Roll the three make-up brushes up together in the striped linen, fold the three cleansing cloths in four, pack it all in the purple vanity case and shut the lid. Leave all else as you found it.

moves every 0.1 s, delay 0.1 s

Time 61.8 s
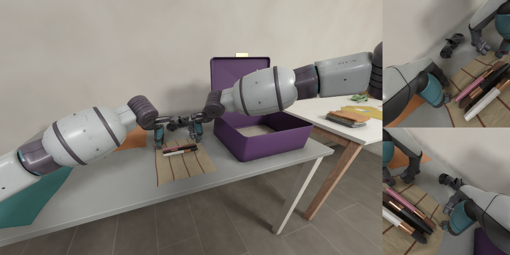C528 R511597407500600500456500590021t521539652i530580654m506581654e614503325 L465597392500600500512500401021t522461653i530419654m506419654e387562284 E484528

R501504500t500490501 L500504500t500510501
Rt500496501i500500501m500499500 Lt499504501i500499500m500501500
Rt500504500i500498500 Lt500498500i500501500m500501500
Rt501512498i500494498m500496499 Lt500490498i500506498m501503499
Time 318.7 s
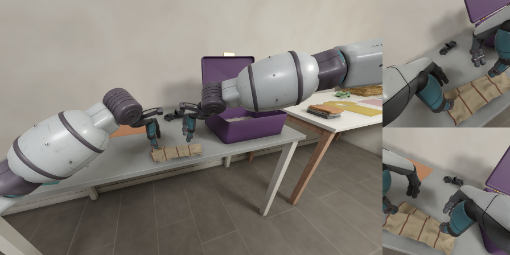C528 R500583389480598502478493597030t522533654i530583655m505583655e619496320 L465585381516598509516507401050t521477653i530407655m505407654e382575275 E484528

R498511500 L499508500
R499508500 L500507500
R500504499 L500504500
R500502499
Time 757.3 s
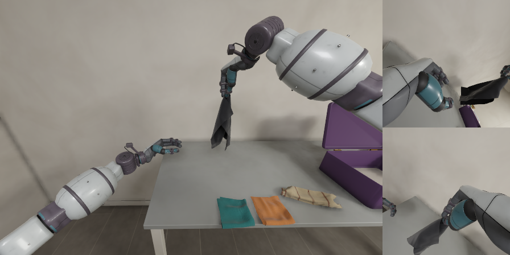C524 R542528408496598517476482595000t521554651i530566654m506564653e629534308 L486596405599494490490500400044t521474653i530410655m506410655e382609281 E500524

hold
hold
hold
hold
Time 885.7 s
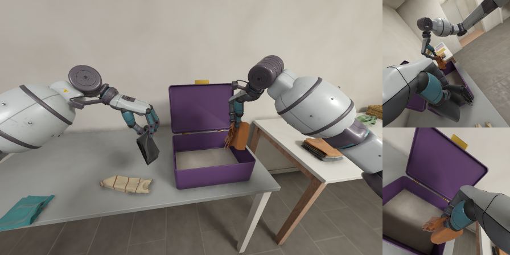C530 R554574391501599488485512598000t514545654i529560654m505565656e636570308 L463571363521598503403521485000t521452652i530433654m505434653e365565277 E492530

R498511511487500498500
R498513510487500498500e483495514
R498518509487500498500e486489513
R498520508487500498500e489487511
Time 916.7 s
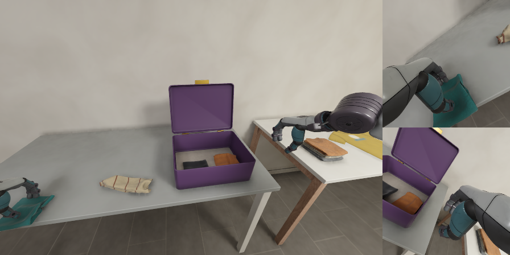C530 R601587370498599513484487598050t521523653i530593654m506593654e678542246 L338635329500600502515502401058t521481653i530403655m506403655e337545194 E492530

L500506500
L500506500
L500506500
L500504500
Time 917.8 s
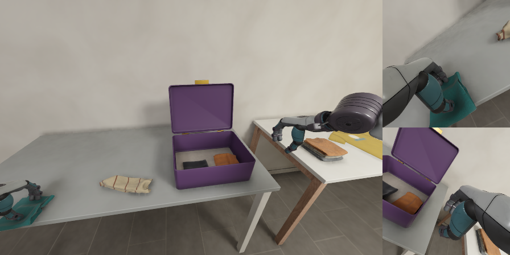C530 R601587370498599513484487598050t521523653i530593654m506593654e678542246 L338639330500600501515501401058t521481653i530402655m506402655e337547195 E492530

L500503497t500504501i500498500
L500503496m500498500
L501503495t500505500i500498500m500497500
L501503495
L500503496t500505500
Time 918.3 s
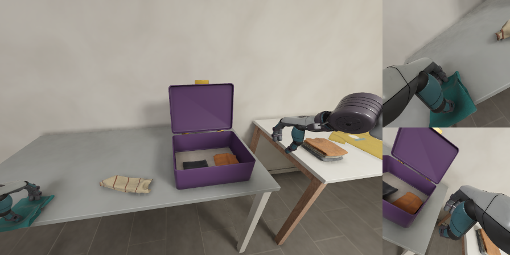C530 R601587370498599513484487598050t521523653i530593654m506593654e678542246 L338639328500600501515501401062t521483654i530400655m506400655e337546194 E492530

L500503496t501505500i500499500m500498500
L501503497
L501503498m500499499
hold
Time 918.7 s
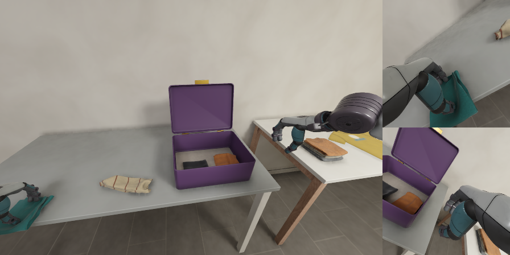C530 R601587370498599513484487598050t521523653i530593654m506593654e678542246 L338639327500600501516501401067t521486653i530399655m506398655e337545193 E492530

Lm500501500
hold
Lt500498500i500502500m500500501
L500500500t500496500i500503500m500501500
L500498500t500497500i500502500
L500496499501500500500t500499500i500499500m501500500
L501490498503500501500t500502500i500496500m500499500
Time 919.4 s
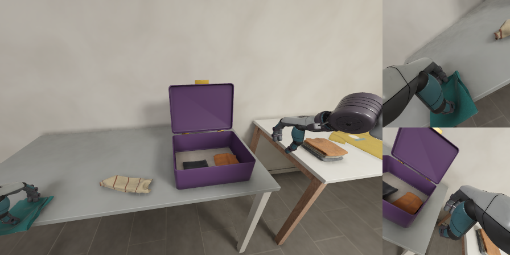C530 R601587370498599513484487598050t521523653i530593654m506593654e678542246 L338638327500600501516501401064t522484653i530402655m506398654e337544193 E492530

L501485497505500501500
L500483494508500501500
L501485491511500501500
L501490493508500501500
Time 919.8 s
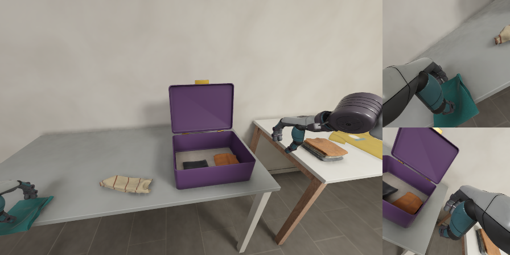C530 R601587370498599513484487598050t521523653i530593654m506593654e678542246 L338633326499600508515508402068t521486653i530398655m506398654e337539189 E492530

hold
hold
hold
L500498496503500500500t500499500i500502500m500502500
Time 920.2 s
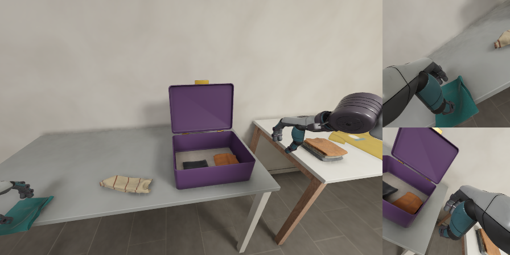C530 R601587370498599513484487598050t521523653i530593654m506593654e678542246 L339631324498599515515516402068t521486653i530398655m506397654e338535186 E492530

L501495491506500501500t500496500m500501500
L501492485508500502500t500499500i500501500m500501500
L502492483509500501500
L502493483510500501500
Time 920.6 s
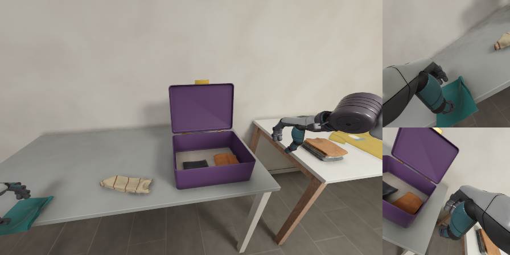C530 R601587370498599513484487598050t521523653i530593654m506593654e678542246 L339629321496597522515523404065t522484653i530399655m506399654e339531182 E492530

L502495485509500501500
L502497487508500501500e505506477
L501498488507500501500e505508479
L502499489507500501500e505512479
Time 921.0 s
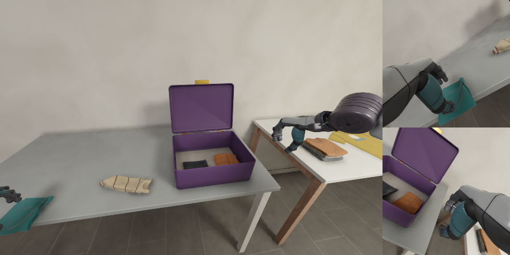C530 R601587370498599513484487598050t521523653i530593654m506593654e678542246 L340625316494593535515536408065t521484653i530399655m506399654e342530171 E492530

L501497490508500501500e505513479
L501499490508500501500
L501500491507500501500
L501501493505500500500e505516486
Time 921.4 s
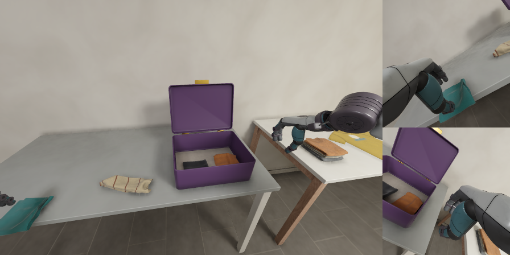C530 R601587370498599513484486598050t521523653i530593654m506593654e678542246 L340625312492589545514546412065t521484653i530399655m506399654e344537162 E492530

Le502503494
Le499493503
Le498490506
hold
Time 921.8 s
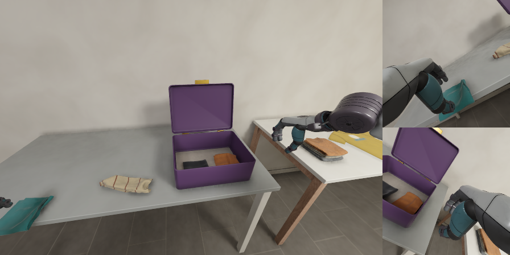C530 R601587370498599513484487598050t521523653i530593654m506593654e678542246 L340625310492587549514550414065t521485653i530399655m506399654e345539159 E492530

Le499494504
Le499492504
Le499492505
Le499492504
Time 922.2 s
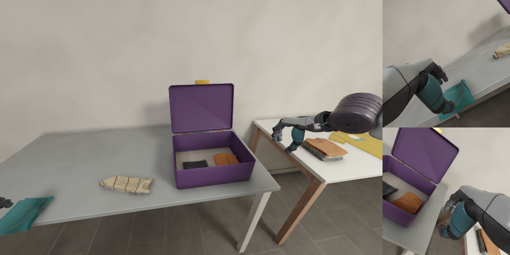C530 R601587370498599513484487598050t521523653i530593654m506593654e678542246 L340625310492587549514550414065t521485653i530399655m506399654e345536161 E492530

Le498490507
Le498489507
hold
Le499492506
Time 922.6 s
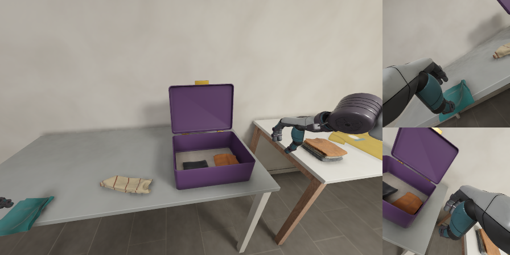C530 R601588370498599513484486598050t521523653i530593654m506593654e678542246 L340625310492587549514550415065t521485653i530399655m506399654e344533163 E492530

hold
Le499490507
hold
Le500491506
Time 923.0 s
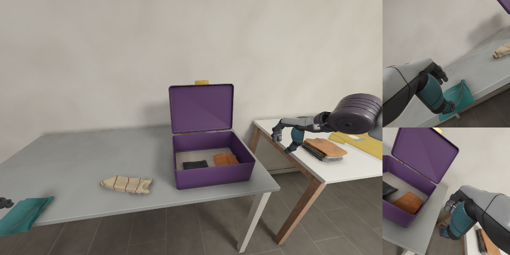C530 R601588370498599513484487598050t521523653i530593654m506593654e678542246 L340625310492587549514550415065t521485653i530399655m506399654e343529165 E492530

Le500490507
Le499490509
L500499499502500501500
L500501494506500501500t500496500i500503500m500501500
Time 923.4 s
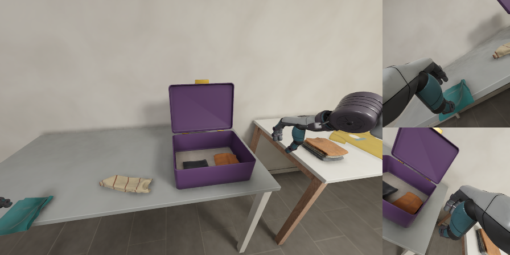C530 R601587370498599513484487598050t521523653i530593654m506593654e678542246 L340624310492587549514550414065t521485653i530399655m506399654e343525168 E492530

L501503489509500501500t500500499i500501500e502505492
L501503487511500502500t500498500i500502500
L501505487511500502500t500501500i499500500m500502500
L501505489511500501500i499500500
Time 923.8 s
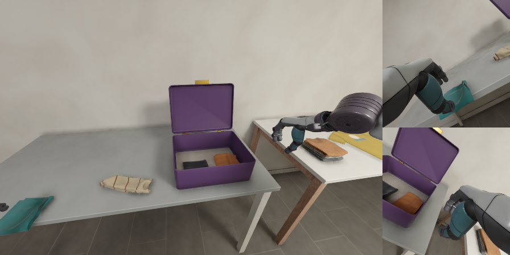C530 R601587370498599513484487598050t521523653i530593654m506593654e678542246 L341625307490580559513560421063t522483653i530401655m506399654e344526166 E492530

L501507491511500501500i500499500m500501500
L501508493511500502500i501500500
L501510494510500502500
L500514497509500501500
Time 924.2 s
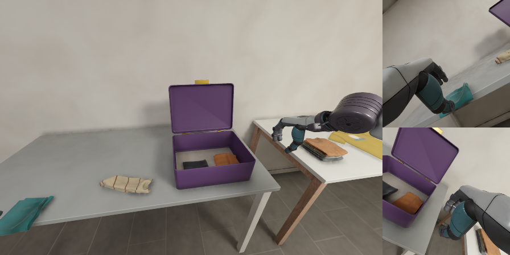C530 R601587370498599513484487598050t521523653i530593654m506593654e678542246 L341627303489569571511572431062t521483653i530401655m506401654e343529167 E492530

L499521501507500501500
L499529504506500501500
L499531507505500501500
L498525512504500500500
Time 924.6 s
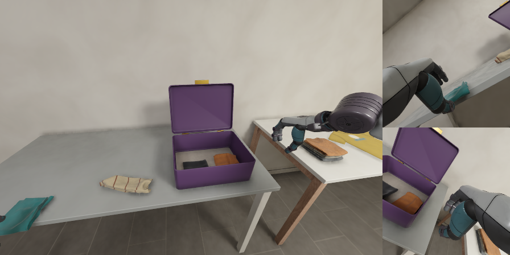C530 R601587370498599513484487598050t521523653i530593654m506593654e678542246 L341635303488561579509580440062t521483653i530401655m506401654e340536175 E492530

L497514518
L497506521
L498501521500499501500
L498499517
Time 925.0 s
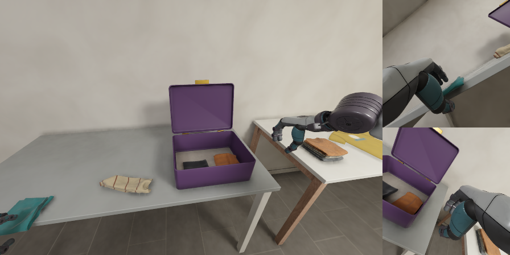C530 R601587370498599513484487598050t521523653i530593654m506593654e678542246 L340642310488557581509582443062t521483653i530401655m506401654e338544183 E492530

L498499511500500500500
L498499505
hold
hold
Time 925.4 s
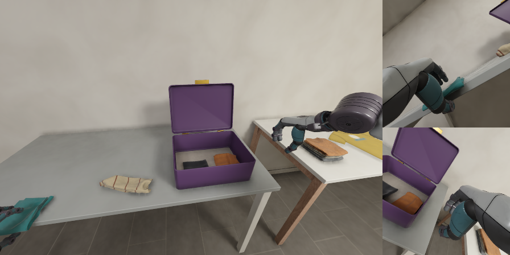C530 R601587370498599513484487598050t521523653i530593654m506593654e678542246 L339642315488557581509582443062t521483653i530401655m506401654e338545186 E492530

hold
hold
L500498500
L500496500
L500493500
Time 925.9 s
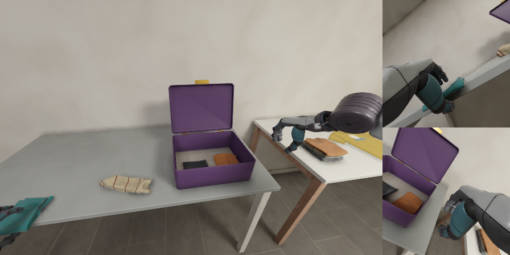C530 R601587370498599513484487598050t521523653i530593654m506593654e678542246 L339641315487557581509582443062t521483653i530401655m506401654e338545186 E492530

L500491500
L500489501t500496500i500503500m500501500
L501488501t500499500i500501500
L500489501t500497500i500502500
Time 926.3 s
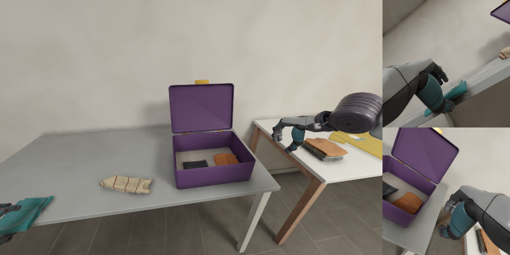C530 R601587370498599513484487598050t521523653i530593654m506593654e678542246 L339637315487557581509582443060t522482653i530402655m506401654e338543184 E492530

L500490500t500493499i500505499m500503499
L500492500t499500500i500501500m500501500
L500495501t500496500i500503500m500502500
L500497501t500501500i500500501
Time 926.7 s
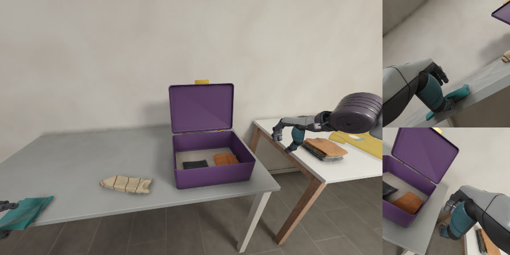C530 R601587370498599513484487598050t521523653i530593654m506593654e678542246 L339633315487557581509582443054t521479653i530405654m506403654e339541181 E492530

L500498500t500497500i500503500m500504500
Lt500495500i500504500m500502500
Lt501485498i499510498m500504499
L500500500t500499500i500502500m500502500
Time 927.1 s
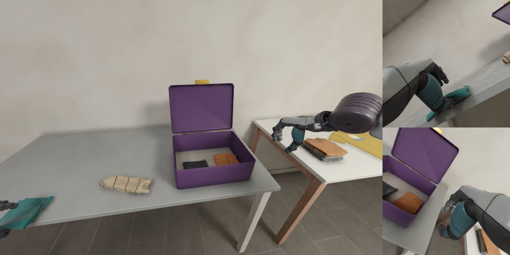C530 R601587370498599513484487598050t521523653i530593654m506593654e678542246 L339633315487557581509582443047t521475653i530408655m506406654e339541181 E492530

Lt500500501i500501500m500504500
Lt499504501i500499501m500503501
Lt500499500i500501500m500499500
Lt500492498i500506499m500501499
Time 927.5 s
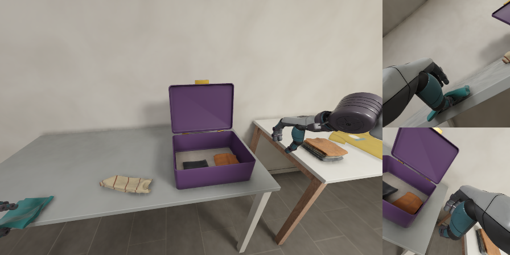C530 R601587370498599513484487598050t521523653i530593654m506593654e678542246 L339633316487557581509582443041t521472653i530411655m506410654e339541181 E492530

Lt500497500i500502500m500503500
L500501500t500497500i500504500m500506500
L500502500t500499501i500503501m500508501
L500502500t500496500i500505500m500505500
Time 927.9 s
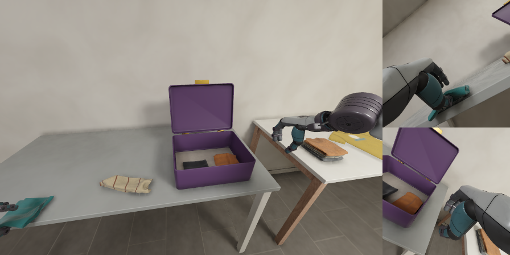C530 R601587370498599513484487598050t521523653i530593654m506593654e678542246 L339633316487557581509582443033t521468653i530416654m506414654e339541181 E492530

L500502500i500505500m500504500
L500502500t500495500i500505500m500506500
Lt500493500i500505500m500509500
L500501500t500495500i500505500m500505500
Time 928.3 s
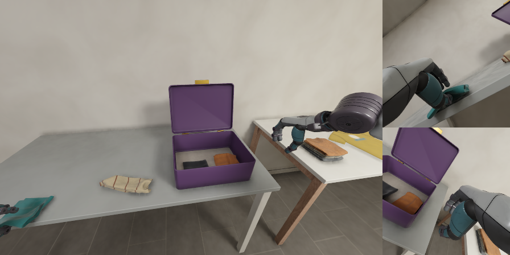C530 R601587370498599513484487598050t521523653i530593654m506593654e678542246 L339634315487557581509582443022t522463653i530422655m506421654e339541182 E492530

Lt500497500i500505500m500505500
Lt500497500
Lt500497499i500502499m500501499
Lt501489497i500507498m500503499
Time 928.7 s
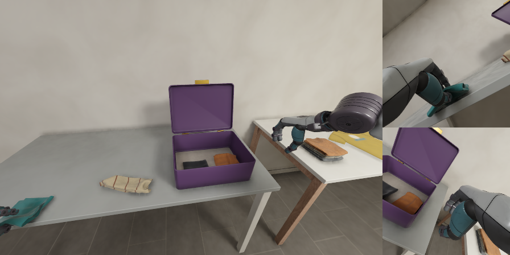C530 R601587370498599513484487598050t521523653i530593654m506593654e678542246 L339634315487557581509582443011t522458653i530427655m506427654e339541182 E492530

Lt500499500i500501500m500501500
Lt500498500i500501500m500501500
Lt500492498i500505498m500503499
Lt501484494i500511496m500506498
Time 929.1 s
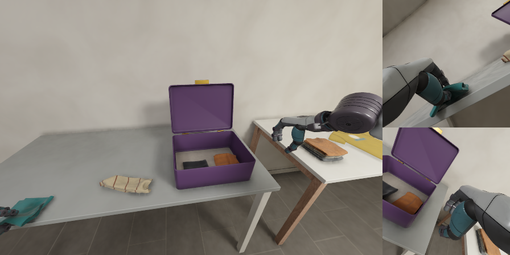C530 R601587370498599513484487598050t521523653i530593654m506593654e678542246 L339634315487557581509582443005t522454652i530430654m506428654e339541182 E492530

Lt502481492i499513495m500507497
Lt502481492i499513495
Lm500505498
Li500514495
